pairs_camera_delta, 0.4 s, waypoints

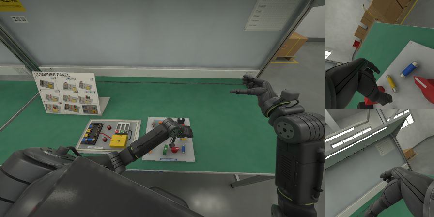R 279 -88 419, -65 -39 65, 72 -59 37, 81, tips 13 -10 103, 18 89 104, 3 90 105, -11 90 102, -24 88 86. L 133 169 699, 0 40 92, -100 1 0, 41, tips 13 -3 105, 13 -76 105, 5 -36 62, -8 -34 55, -18 -33 50. Base. Camera 1549, 0 -64 -77

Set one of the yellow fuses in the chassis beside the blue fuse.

R: position x=+0 y=+0 z=+0 rotation rx=+0.1 ry=+0.0 rz=+0.0 | L: position x=+0 y=+21 z=+22 rotation rx=+0.0 ry=+0.3 rz=+0.4 grip=-5 thumb thumb_x=+0 thumb_y=-3 thumb_z=+0 index index_x=+0 index_y=+5 index_z=+0 middle middle_x=+0 middle_y=+1 middle_z=+0 ring ring_x=+0 ring_y=+0 ring_z=+0 little little_x=+0 little_y=+0 little_z=+0 | base forward=+0 left=+0 turn_left=+0.0
